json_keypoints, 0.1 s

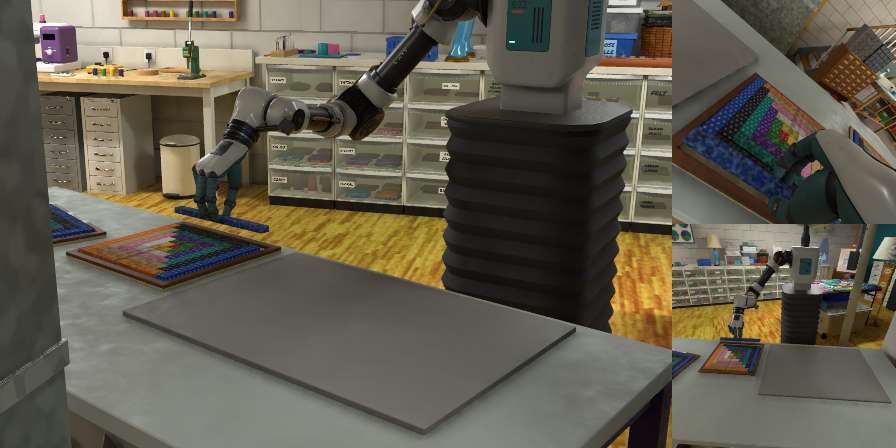R 480 -441 897, 7 -1 -100, 99 -13 7, 18, tips 14 30 125, 23 63 125, 6 63 126, -10 42 57, -22 41 52. Base. Camera 1683 589 1316, -81 -52 -27, -54 84 0
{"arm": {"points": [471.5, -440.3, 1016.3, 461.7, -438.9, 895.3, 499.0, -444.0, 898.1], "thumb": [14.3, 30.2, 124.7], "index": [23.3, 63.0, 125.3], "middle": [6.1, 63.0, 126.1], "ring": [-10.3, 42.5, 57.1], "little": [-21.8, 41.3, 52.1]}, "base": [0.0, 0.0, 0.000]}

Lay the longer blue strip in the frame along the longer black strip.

{"arm": {"points": [472.3, -438.5, 1014.0, 469.8, -438.3, 893.5, 492.3, -441.4, 895.2], "thumb": [15.2, 38.2, 122.7], "index": [22.8, 59.2, 124.3], "middle": [6.5, 58.5, 124.4], "ring": [-10.4, 42.7, 56.8], "little": [-21.3, 40.9, 52.4]}}
